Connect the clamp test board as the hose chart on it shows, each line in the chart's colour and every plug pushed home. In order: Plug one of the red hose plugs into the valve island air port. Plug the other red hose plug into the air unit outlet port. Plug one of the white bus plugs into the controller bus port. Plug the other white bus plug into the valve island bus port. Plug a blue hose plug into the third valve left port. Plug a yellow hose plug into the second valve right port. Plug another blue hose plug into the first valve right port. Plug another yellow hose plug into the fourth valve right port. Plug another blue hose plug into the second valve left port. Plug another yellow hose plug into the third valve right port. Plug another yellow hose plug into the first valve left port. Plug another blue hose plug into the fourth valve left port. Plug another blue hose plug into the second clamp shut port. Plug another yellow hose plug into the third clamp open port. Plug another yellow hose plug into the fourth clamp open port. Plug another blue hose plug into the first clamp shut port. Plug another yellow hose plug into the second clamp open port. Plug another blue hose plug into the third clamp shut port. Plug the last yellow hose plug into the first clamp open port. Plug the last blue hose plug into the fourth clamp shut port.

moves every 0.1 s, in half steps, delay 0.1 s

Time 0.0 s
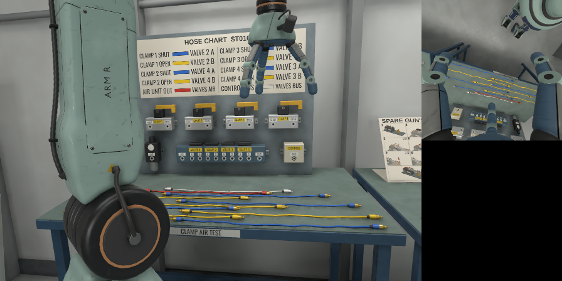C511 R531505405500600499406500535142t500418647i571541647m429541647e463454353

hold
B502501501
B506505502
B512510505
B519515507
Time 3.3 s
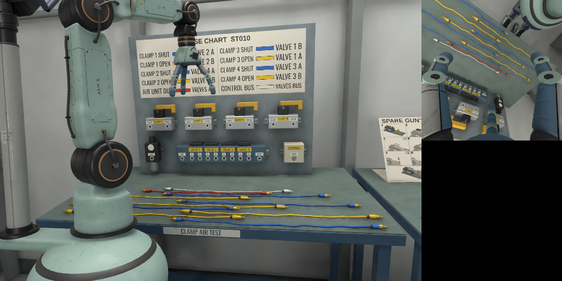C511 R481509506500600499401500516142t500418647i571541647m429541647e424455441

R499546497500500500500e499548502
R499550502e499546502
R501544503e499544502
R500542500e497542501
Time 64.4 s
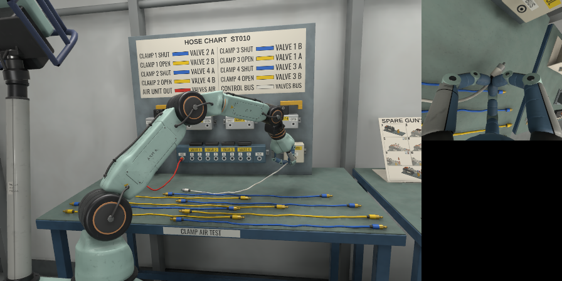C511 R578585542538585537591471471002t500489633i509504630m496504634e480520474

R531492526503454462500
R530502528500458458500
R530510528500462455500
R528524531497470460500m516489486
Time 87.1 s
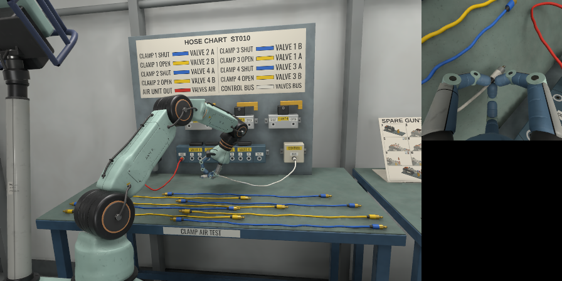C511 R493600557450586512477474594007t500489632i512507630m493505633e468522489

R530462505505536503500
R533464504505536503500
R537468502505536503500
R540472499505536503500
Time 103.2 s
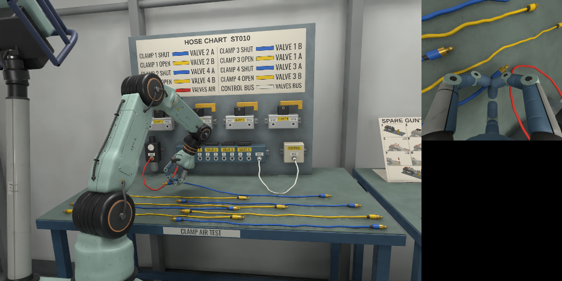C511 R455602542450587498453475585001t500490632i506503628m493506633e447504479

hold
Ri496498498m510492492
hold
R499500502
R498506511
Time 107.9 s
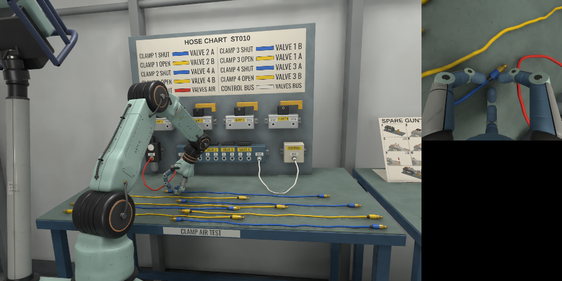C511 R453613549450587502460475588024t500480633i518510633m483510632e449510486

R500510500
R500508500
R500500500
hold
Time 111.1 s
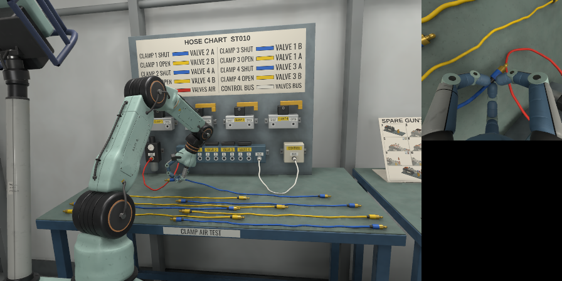C511 R457601550450586507469474591008t500489632i515508630m493505633e448506481

R528472515503538502500
R527472514503538502500
R527474514503538502500
R528474515503538502500
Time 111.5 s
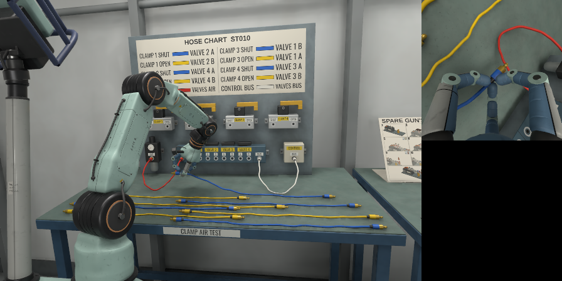C511 R463595554453585522496472596008t500489632i515508630m493505633e448504477

R531474515503538502500
R531476515502538501500
R531480515502538501500
R532480517503540502500
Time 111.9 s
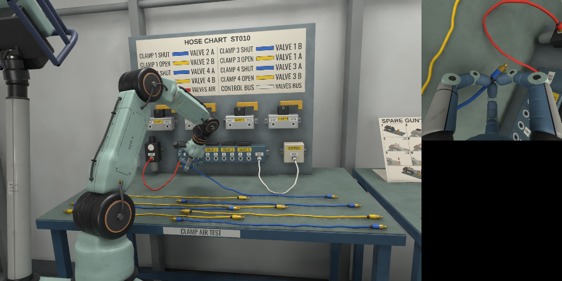C511 R470590558461584537524471593008t500489632i515508630m493505633e447501473

R533482516503538502500
R534484514503538502500
R535486515502538501500
R535488515502538501500
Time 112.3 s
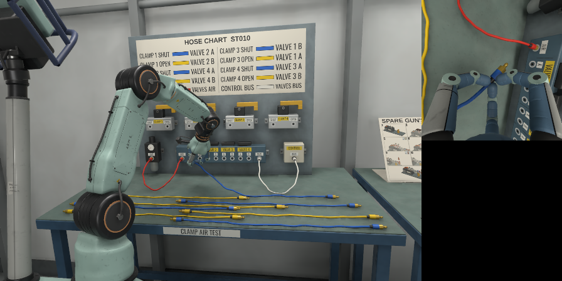C511 R478586561472583548550470581008t500489632i515508630m493505633e446499470

R535492515503538502500
R535494515503538502500
R538496514502538501500
R538498514502538501500
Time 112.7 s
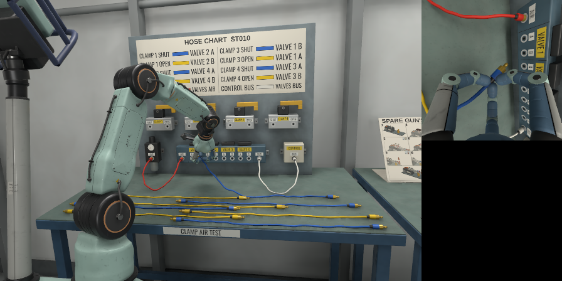C511 R486584565486582556572470563008t500489632i515508630m493505633e445498468

R536502513503540502500
R536506513504538500500
R538510512503538499500
R538516512502538501500
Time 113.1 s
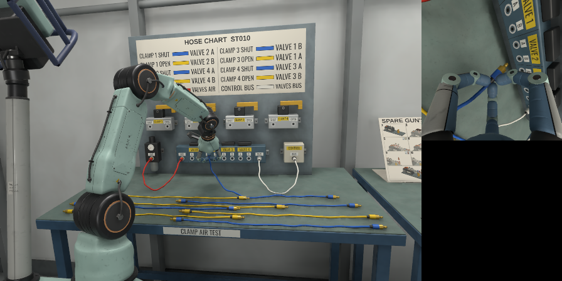C511 R495585568502580560587469539008t500489632i515508630m493505633e445498469

R545522514502532501500
R550526517502522501500
R545524523500512500500
R530520528
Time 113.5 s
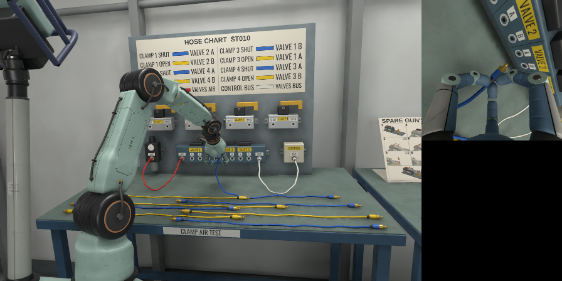C511 R505590571513580559593470520008t500489632i515508630m493505633e448501473

R516514531
R507510530
R504506524
R502504515
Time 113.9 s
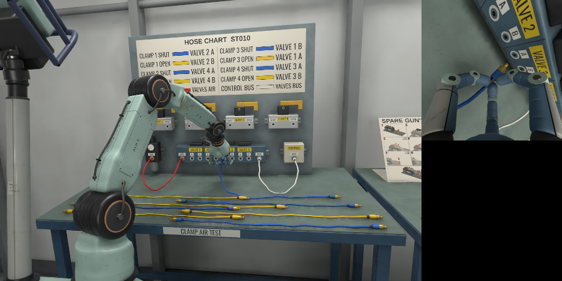C511 R509593577514580558593470519008t500489632i515508630m493505633e452506478

R501502510503500499500
hold
hold
hold
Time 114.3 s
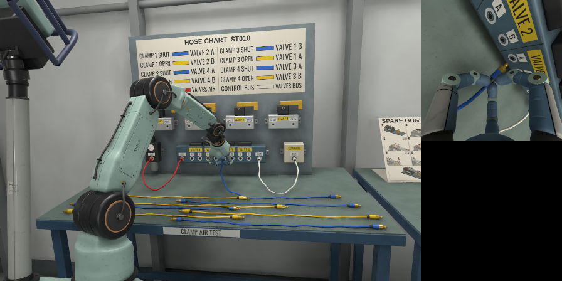C511 R509593579514580559593470519008t500489632i515508630m493505633e453507480

R501500503
R500500507497502501500
R501500510497504501500
R501500513497504501500
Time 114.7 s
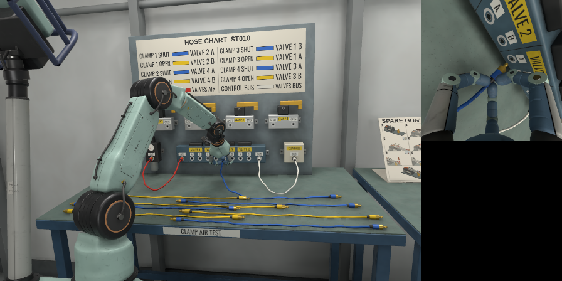C511 R509593580514580558594470518008t500489632i515508630m493505633e453507480

R500500512
R500500512498502499500
R501500510
R501500510500502500500
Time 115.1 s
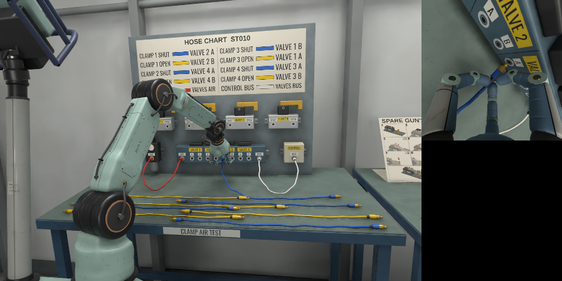C511 R510593583516581556594470517008t500489632i515508630m493505633e453509482

R501498510
R502498508
R502496508502500501500
R503496511504500500500
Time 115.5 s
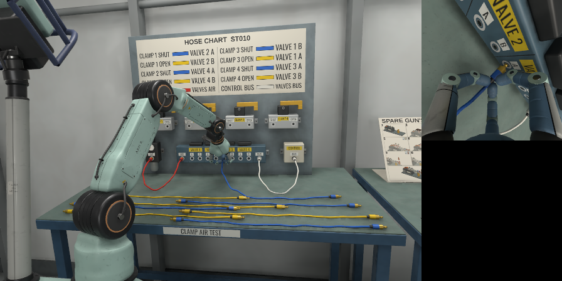C511 R510593584516581556594470516008t500489632i514508629m493505633e454510483

R501498513510500499500
R501500513515500498500
R504500512514500497500
R504500517i499500500
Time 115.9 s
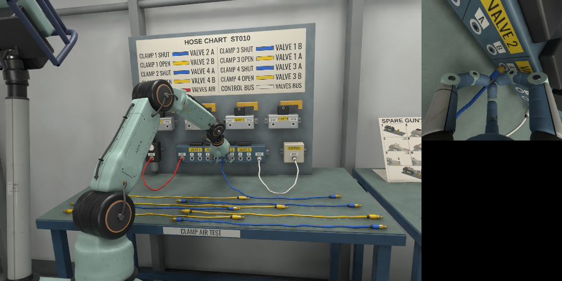C511 R510592586516576563594469514009t500488632i514508630m493505632e454509483

R503502518503500499500t500505498m507496496
R504502517i498499499m507495495
R505504515
R500502512t500506497i497498499m509494494
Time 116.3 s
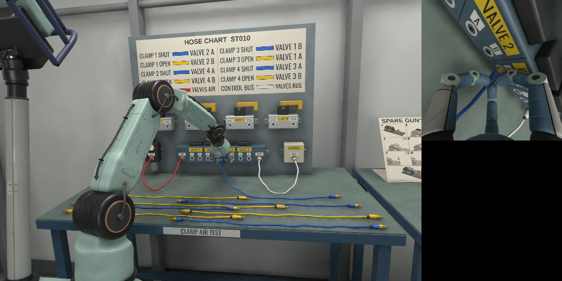C511 R511592587517575564594468513008t500488631i513508629m492505632e454510483

R497498512
Rt500507497i497498499m510493493
R501502513
R502504515t500508496i497498498m511493492
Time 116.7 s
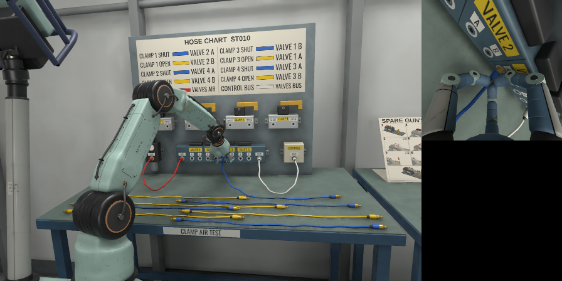C511 R510592587517575564594468513006t500488631i511506629m492505632e454510483

R503504518i496498497m512492491
R504504524t500509495m513492490
R504504528
R501504506500500500500t500510495i497498498m514491489
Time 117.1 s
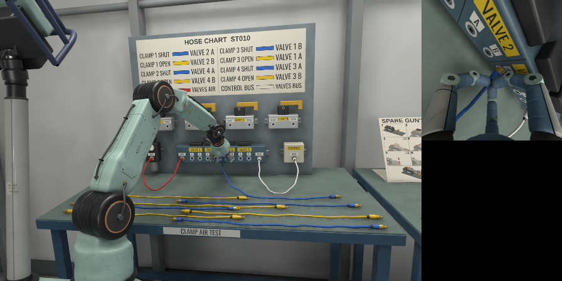C511 R511592588516575564594468514004t500488630i508505626m492505632e454510484

hold
hold
hold
hold
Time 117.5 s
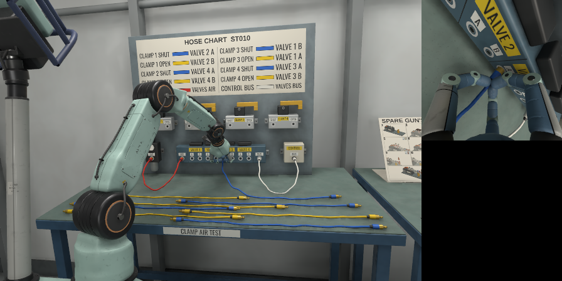C511 R510592587516575564594468514003t500489631i508504626m493506632e454510483

hold
R501500503501500498500
R499500497
R500500493
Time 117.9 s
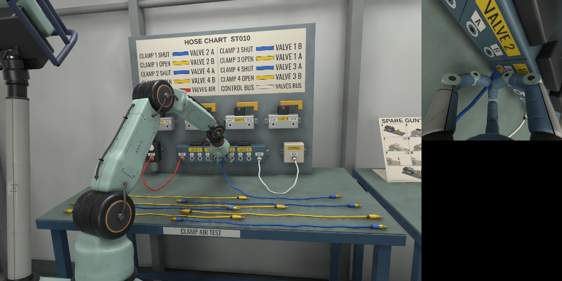C511 R510592587517575564594467513002t500490631i508504626m493506632e454510483

R501498491
R500498493t500507497i501501502m510491493
Rt500508496i499501501m512490491
Rt500509494i497500499m513489489
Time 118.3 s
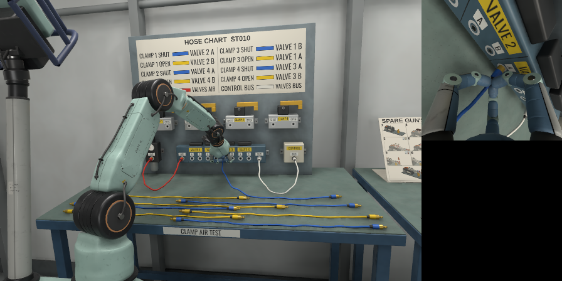C511 R510592586517575564594467513002t500491632i509504627m494506633e453509482

Rt500511493i495498497m515488487
Ri495498497
hold
Ri495498497
R500500500t500506494i498500499m510491490
R502500501t500497498i503503503m499497496
R501500498t500491500i507505504m491502498
R499500494t500490501i507505505m490503499
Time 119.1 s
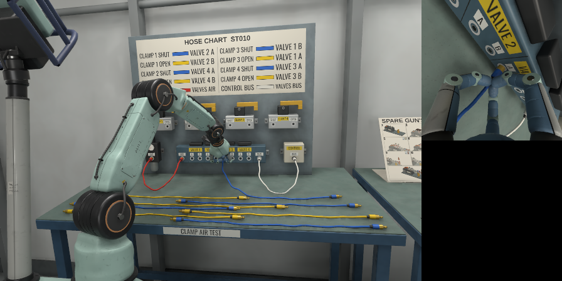C511 R510592586517575564594467513002t500491632i508504628m494506633e453509482

R497500489t500492500m489503500
R497498489t500495500i504503502m493503501
R499492487i503502500m497501500
R499484483t500499500
